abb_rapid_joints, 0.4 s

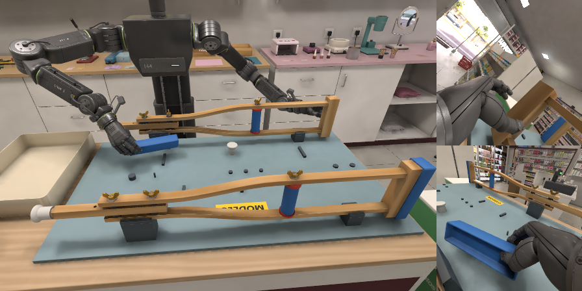R joints 88 49 -115 111 61 -21 67, 485 -70 81, -19 46 -87, 93 37 0, 9, tips 17 32 102, 18 54 106, 6 52 104, -11 48 101, -23 49 92. L joints 139 144 -145 90 70 25 68, 335 654 109, 100 1 7, 2 -99 -13, 52, tips 12 -7 105, 20 -72 106, 5 -72 105, -8 -34 55, -18 -33 50. Torso joints 789. Base. Camera 1203 166 551, -83 5 -55, 7 100 -1
T_ROB_R: MoveAbsJ [88.5,49.0,-114.8,111.0,60.9,-21.5,67.3], vmax, fine, tool0;
T_ROB_R: g_MoveTo 8.8;
T_ROB_R: Set_thumb [16.8,31.5,101.6];
T_ROB_R: Set_index [17.7,54.2,105.7];
T_ROB_R: Set_middle [6.0,51.6,104.4];
T_ROB_R: Set_ring [-10.6,48.1,101.4];
T_ROB_R: Set_little [-22.8,48.7,92.1];
T_ROB_L: MoveAbsJ [139.0,144.0,-144.6,90.0,70.0,25.0,67.6], vmax, fine, tool0;
T_ROB_L: g_MoveTo 51.8;
T_ROB_L: Set_thumb [12.4,-7.4,104.7];
T_ROB_L: Set_index [20.3,-72.0,105.7];
T_ROB_L: Set_middle [5.1,-71.7,105.5];
T_ROB_L: Set_ring [-8.3,-34.3,54.8];
T_ROB_L: Set_little [-18.3,-32.7,49.9];
Set_torso [788.6];
Set_base [0.0,0.0,0.0];

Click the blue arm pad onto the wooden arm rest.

T_ROB_R: MoveAbsJ [100.9,47.5,-115.7,109.1,83.9,-25.1,53.7], vmax, fine, tool0;
T_ROB_R: g_MoveTo 0.0;
T_ROB_R: Set_thumb [15.8,66.5,79.6];
T_ROB_R: Set_index [15.9,20.6,86.8];
T_ROB_R: Set_middle [4.4,36.2,96.4];
T_ROB_R: Set_ring [-9.8,42.4,98.8];
T_ROB_R: Set_little [-22.7,48.6,92.1];
T_ROB_L: MoveAbsJ [139.0,144.0,-144.6,90.0,70.0,25.0,67.7], vmax, fine, tool0;
T_ROB_L: Set_thumb [12.5,-7.1,105.1];
T_ROB_L: Set_index [20.6,-72.6,105.8];
T_ROB_L: Set_middle [5.1,-71.5,105.4];
T_ROB_L: Set_ring [-8.3,-34.2,54.3];
T_ROB_L: Set_little [-18.1,-32.7,50.0];
Set_base [0.0,-0.1,0.0];
